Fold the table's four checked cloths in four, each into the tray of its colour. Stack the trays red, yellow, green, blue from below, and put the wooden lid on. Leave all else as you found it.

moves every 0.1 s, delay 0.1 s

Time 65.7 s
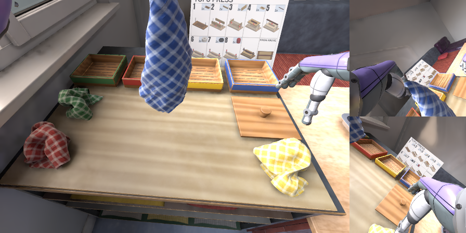C550 R571563315500600500501500600096t515488623i521606624m504606625r487607622e612485234 L494513330528587541450550430000t514459625i521451625m504452625r488453621e416539293 E500550

Re515524499
Re516528500
Re514528501
R499500500500500502500t500505501i500495501m500494500r500495500e512525500 L499500500500502500500
R497499501501500505500t500511501i500489501m500489500r500489500e509519497 L499500499500505500500
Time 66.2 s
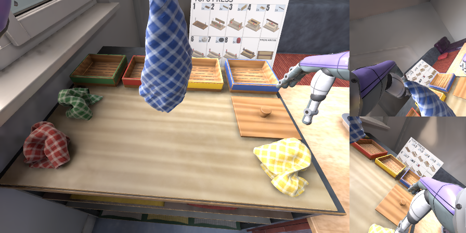C550 R571563314500600500501500600096t515488623i521606624m504606625r487607622e618495234 L494513330529587541450550430000t514459625i521451625m504452625r488453621e416539293 E500550

R493497501501501509500t500507502i500495501m500496500r500494500 L498500498500509500500
R490496502502502514500t500520503i500489502m500494500r500493500 L497500497500514500500
R489496503502502517500t500503500i500498500r500498500 L496499497500516499500
R488497502502502518500t500510501i500493501r500497500 L497499497500517499500
R488496502503502517500t501522499i500488500m500493500 L497499497500517500500
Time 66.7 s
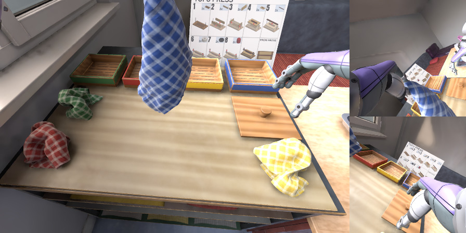C550 R566561315481598503503498600074t515505627i521593627m504596625r488596622e623506231 L493513329536586535438550440000t514459625i521451625m504452626r488453621e414542291 E500550

R488496502503502517500t500495499i500502499m500499500 L496498496500517500500
R489497502502501517500t500502500i500499500m500497500 L496498496500517500500
R489497503502501518500t500483498i500509499m500502500e503563499 L497499497500517500500
R488497503503502518500t500491498i500504499 L498499497500517500500
R488498503503502517500m500502500 L498499497499518500500
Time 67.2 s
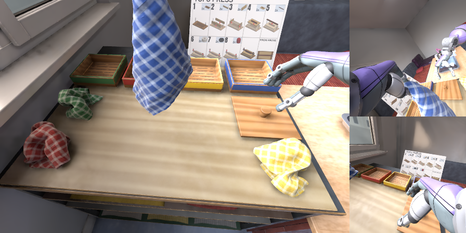C550 R559559317452587508507495600069t515507626i521591626m504592625r488595622e626529229 L491512327545586523423550461000t513459624i521452625m503452626r488453621e413545290 E500550

R488497502502502517500 L497499497499517500500
R488497502502502517500 L496499497500517500500
R488497502503502518500 L497499496500517500500
R487498502503502518500 L498499496500517500500
R487498502502502518500 L498498497500517500500
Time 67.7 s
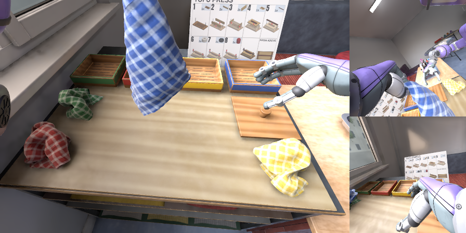C550 R552557318428568514513493599080t515499624i521594625m504594625r488595622e623552228 L490512325550586508415550487000t512459624i521452625m503451626r488453621e417545292 E500550

R487498502502501517500 L497499497500517500500
R487498503503501517500 L498499497500517500500
R487498503503502517500 L498499497500517500500
R489498502502502515500 L498499497499514500500
R491498501501501512500 L498499498499512500500t509458475
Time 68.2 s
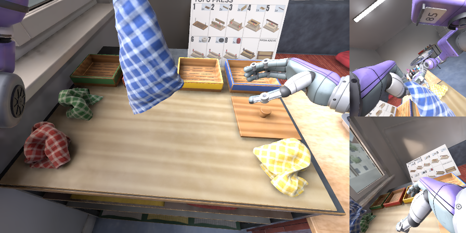C550 R545555320411542519518493598080t515499624i521594625m504594625r488595622e617566226 L489511322550586493415551513000t512458624i521453625m503450626r488453621e424542296 E500550

R494499501501501508500 L499499498500508500500
hold
R499500500
hold
hold
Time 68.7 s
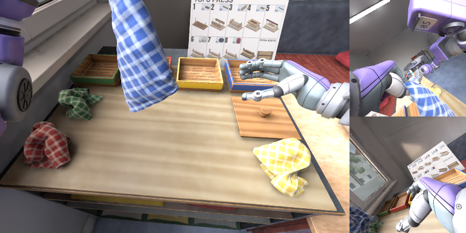C550 R542554321407530521520494598080t515499624i521594625m504594625r488595622e613572225 L488511321549586486417551523000t512458624i521453625m503450626r488453621e427540297 E500550

hold
hold
hold
hold
hold
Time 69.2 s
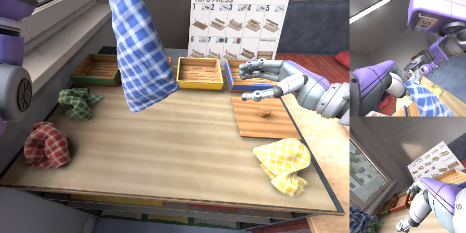C550 R542554321407530521520494598080t515499624i521594625m504594625r488595622e613572225 L488511321549586486417551523000t512458624i521453625m503450626r488453621e427540297 E500550

hold
hold
hold
hold
hold
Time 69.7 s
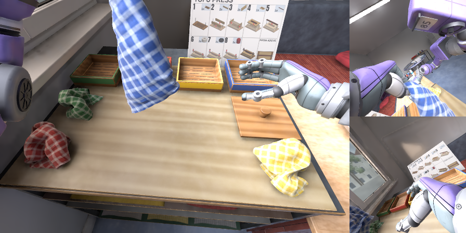C550 R542554321407530521520494598080t515499624i521594625m504594625r488595622e613572225 L488511321549586486417551523000t512458624i521453625m503450626r488453621e427540297 E500550

hold
hold
hold
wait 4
L509503508500499501500
L520506516500497501500
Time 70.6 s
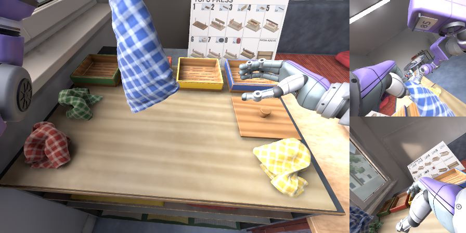C550 R542554321407530521520494598080t515499624i521594625m504594625r488595622e613572225 L488511322549586486417551523000t512458624i521453625m503450626r488453621e427540297 E500550

L531510524500496501500
L537513529501495501500
L537515530501494501500
L535516529500493500500
L533517527500493500500
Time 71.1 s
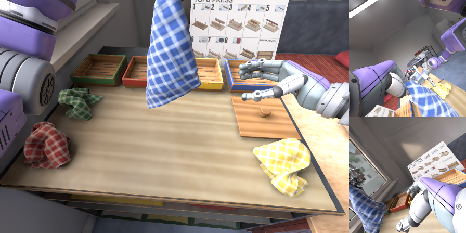C550 R542554321407531521520494598080t515499624i521594625m504594625r488595622e613572225 L503516333548587490415549517000t512458624i521453625m503450626r488453621e437538300 E500550

L529517524501494501500
L526518521501493501500
L523519519501493501500
L518520515501493501500
L514520512501494501500
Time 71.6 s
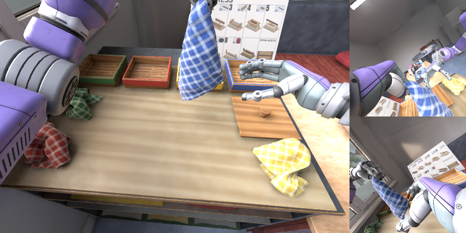C550 R542554321407531521520494598080t515499624i521594625m504594625r488595622e613572225 L518526345548588495413548507000t512458624i521452625m503450626r488453621e446538301 E500550

L511520509500494501500
L507520506500494500500
L503521503500495501500
L498523500500496501500e489517496
L495523496500497501500
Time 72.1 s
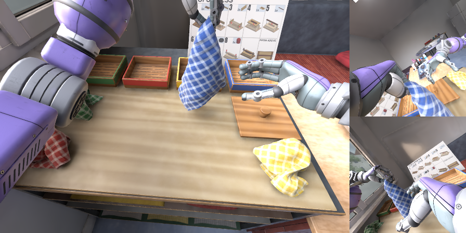C550 R542554321407530521520494598080t515499624i521594625m504594625r488595622e613572225 L523537350546589501411546498000t512458624i521452625m503450626r488453621e447545300 E500550

L491525493
L487527491500499501500
L484528490500499502500
L482528489
L481528488500500502500
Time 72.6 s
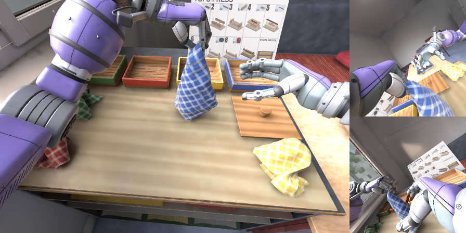C550 R542554320407530521520494598080t515499624i521594625m504594625r488595622e614572225 L518549346544590502410544495000t512458624i521452625m503450626r488453621e439555296 E500550

L482526488
L483525488500499501500
L484524488499498502500
L485522488
L485521488499499502500
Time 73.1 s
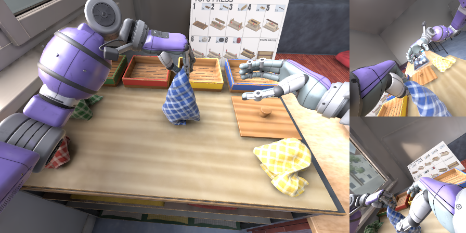C550 R542554320407530521520494598080t515499624i521594625m504594625r488595622e614572225 L508564340541591503409541494000t512458624i521452625m503450626r488453621e430566289 E500550

L485520488500499502500
L485518488500498502500
L486519488500498502500
L486518488499499503500
L486518487499499503500
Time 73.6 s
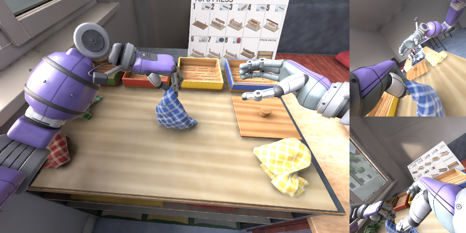C550 R542554320407530521520494598080t515499624i521594625m504594625r488595622e614572225 L500574333538592504408538491000t512458624i521452625m503450626r488453621e421573281 E500550

L486517487499498502500
L485516487500498502500
L486514487500499502500
L486514487500499502500
L486514487499498502500
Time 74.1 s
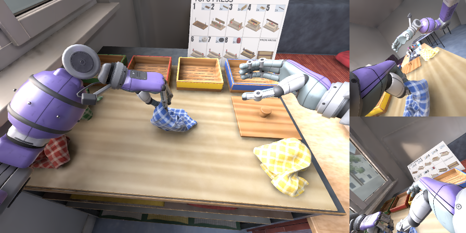C550 R542554320407530521520494598080t515499624i521594625m504594625r488595622e613572225 L492583327534594505407535489000t512458624i521452625m503450626r488453621e414577272 E500550

L486513487499498502500
L486512487499498502500e484500484
L487512488500498503500i496525486
L487512488500498503500
L487511487499499502500
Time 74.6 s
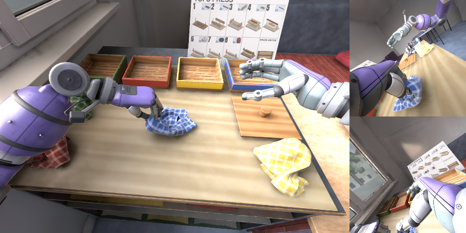C550 R542554320407530521520494598080t515499624i521594625m504594625r488595622e613572225 L486589321531595505406531485000t512458624i521452625m503450626r488453621e406578264 E500550

L487509488499498502500
L487509488499498502500
L487509488500498502500
L487509488500499502500
L489506490500499502500
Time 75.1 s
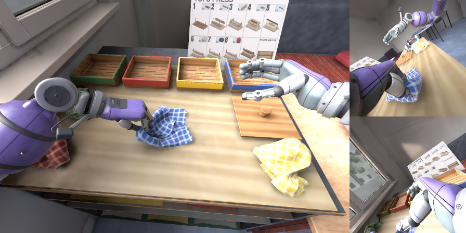C550 R542554320407530521520494598080t515499624i521594625m504594625r488595622e613572225 L479594314527596505406528482000t513458624i522452625m503450626r488453621e399577256 E500550

L500500499500500500500
hold
L500500500
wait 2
L499498500t508463478i496522488m502513492r499498501
L498497500t505484492i498504497m501498497r499491501
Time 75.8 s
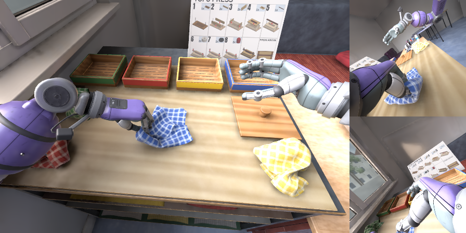C550 R542554320407530521520494598080t515499624i521594625m504594625r488595622e613572225 L479594314527596505406527482000t513458624i522452625m503450626r488453621e399577256 E500550

L498497501t503515500i500480501m500476501r499474501
Lt502528501i500472501m501474501r500473500
Lt504534501i499473500m501479499
Lt501522500i499482499m501488498r501489499
Lt500507499i499493499r501494499
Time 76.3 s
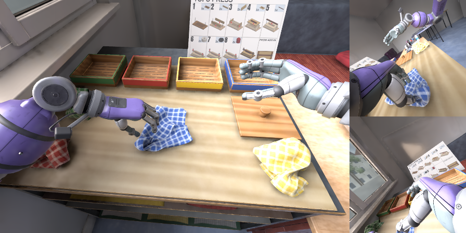C550 R542554320407530521520494598080t515499624i521594625m504594625r488595622e613572225 L479593314527596505406527482044t515483624i521424626m504424626r487425622e399577256 E500550

Lt499500500i500498500
Lr500498500
L499499501
L499494502500497501500
L499487503500494502500
L498479506499491503500
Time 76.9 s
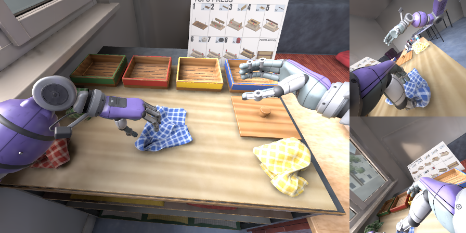C550 R542554321407530521520494598080t515499624i521594625m504594625r488595622e613572226 L479592314527596505406527482051t515486624i521420625m504420625r488420622e399577256 E500550

L497474508499488504500
L498502501499500500500
hold
hold
L498501501500500499500
hold
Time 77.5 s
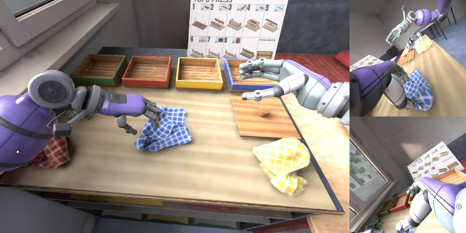C550 R542554321407530521520494598080t515499624i521594625m504594625r488595622e613572226 L479590315525597506406525477051t515486624i521420625m504420625r488420622e398576258 E500550

L498501501500500500500
Le505505501
Le507508500
L499501501e508509499
hold
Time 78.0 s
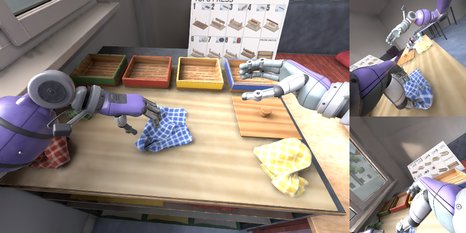C550 R542554320407530521520494598080t515499624i521594625m504594625r488595622e614572225 L479590315525597506406526477051t515486624i521420625m504420625r488420622e401578257 E500550

hold
hold
hold
hold
B500494500
B500486500
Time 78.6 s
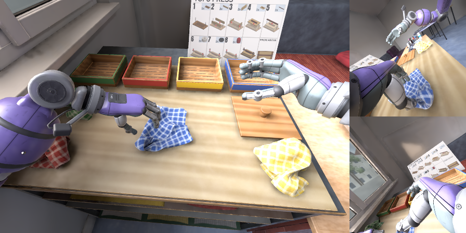C550 R542554320407531521520494598080t515499624i521594625m504594625r488595622e614572225 L479590315525597506406526477051t515486624i521420625m504420625r488420622e402579257 E500550

B500478500
B500475500
B500477500
B500486500
hold
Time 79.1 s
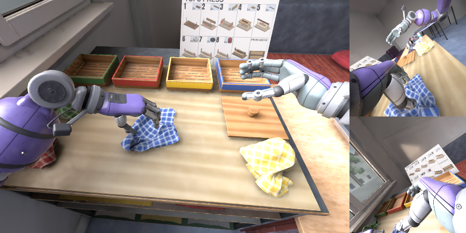C550 R542554320407530521520494598080t515499624i521594625m504594625r488595622e612572225 L479590315525597506406526477051t515486624i521420625m504420625r488420622e400579257 E500550

hold
hold
hold
hold
hold
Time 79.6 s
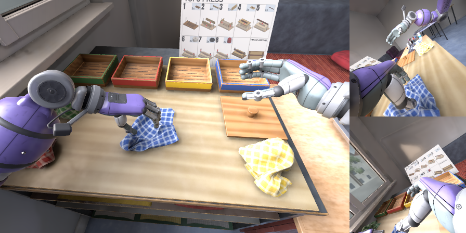C550 R542554320407530521520494598080t515499624i521594625m504594625r488595622e613572225 L479590315525597506406526477051t515486624i521420625m504420625r488420622e401579257 E500550

hold
R500497500e500496500 L500496500e499496500
R500490500e501490500 L500490500e499489500
R500481500e501482500 L500482500e498480500
R500475500e502477501 L500476500501500500500e498475501
R500471500501500500500e503474502 L500470501e499473502
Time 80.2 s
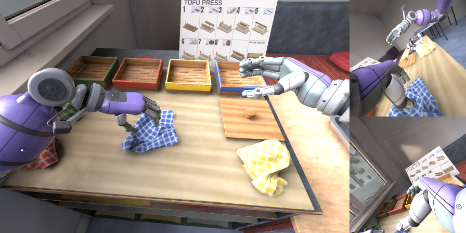C550 R542552321407530521520494598080t515499624i521594625m504594625r488595622e614573227 L479589316525597506406526477051t515486624i521420625m504420625r488420622e401579258 E500550

R500475500e502476501 L500474500e500476501
R500476500e501477501 L500476501e500476501
R500479500e500479500 L500480500e500478500
R500479500e500479500 L500478500e500478500
R500480500e500479500 L500479500e501478499
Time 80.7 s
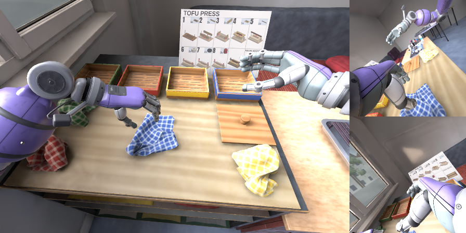C550 R542550324407530522520493598080t515499624i521594625m504594625r488595622e615571230 L479587319525597507406526477051t515486624i521420625m504420625r488420622e401577261 E500550

R500480500e500479500 L500479500e501478499
R500481500e499479499 L500481500e501478498
R500487500499500500500e498481497 L500487499499500500500e501480496
Re499488497 Le501488496
hold
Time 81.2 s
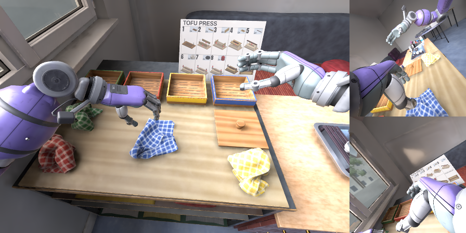C550 R542553327407530521520493598080t515499624i521594625m504594625r488595622e614572232 L479589321525597506406526477051t515486624i521420625m504420625r488420622e401577263 E500550

L500502500
hold
L500499500
Lt500498500i500502500m500501500r500502500
L501500501499497500500t500495500i500505500m500505500r500505500
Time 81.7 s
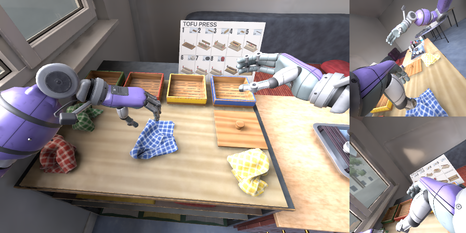C550 R542553327407530521520494598080t515499624i521594625m504594625r488595622e614571232 L479589321525597506406526477051t515486624i521421625m504420625r488420622e401577262 E500550

L501500502499494501500r500505500
L502500504499490502500t500495500i500504500m500505500r500504500
L502501505498486502500t501494500i500503500m500501500
L503503506498483502500t500501500i500501500
L503504506498483502500t500497500i500503500m500501500r500501500
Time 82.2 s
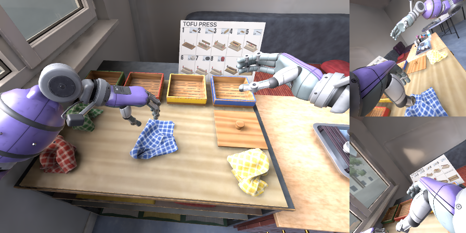C550 R542553327407530521520494598080t515499624i521594625m504594625r488595622e614571232 L480590323521597508411523461038t515479624i521427625m504425625r488425622e401577262 E500550

L502506506498483503500t501488497i500508498m500505499
L502507505498484503500t500499500i500501500m499500500
L502508505498484502500i500497500m499500500
L503509505497483502500t499507502
L503510505497483502500
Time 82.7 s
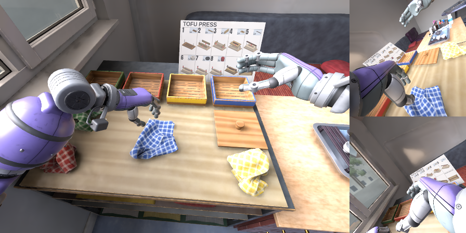C550 R542553327407530521520494598080t515499624i521594625m504594625r488595622e614571232 L481593326515598509424518438033t515476624i521429625m504427625r488426622e404580262 E500550

L503511505498483503500
L502512505498484503500
L502513505498484503500
L502514505498483503500
L503514504498483503500
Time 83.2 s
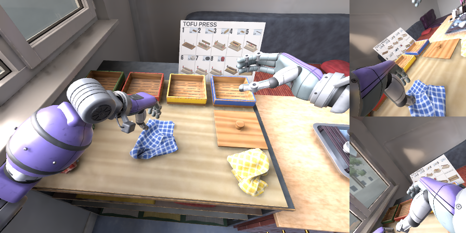C550 R542553327407530521520493598080t515499624i521594625m504594625r488595622e614571232 L482600329508599508447511416038t515480625i521426625m503427625r488426622e410585262 E500550

L503515504498484503500
L503516504497484502500
L502518504497484502500
L502521504497484502500
L502527504497483502500
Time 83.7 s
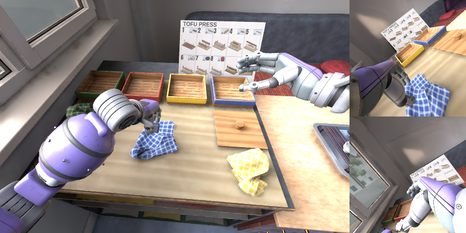C550 R542553327407530521520493598080t515499624i521594625m504594625r488595622e614571232 L483608330502600504474504404038t515480625i521426625m503427625r488426622e419590263 E500550

L502532504497483501500
L501530503498486501500
L501523502499490500500
R500500500 L501513501499494500500
hold
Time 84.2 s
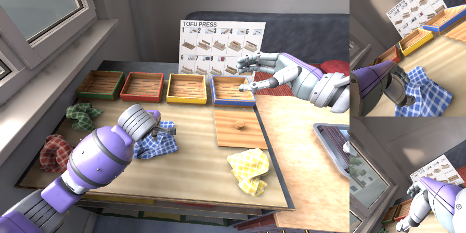C550 R542553327407530521520493598080t515499624i521594625m504594625r488595622e614571232 L483622332500600500498500400038t515480625i521426625m503427625r488426622e428596260 E500550

L500501500
hold
hold
L500501500
L500504500
L500506500
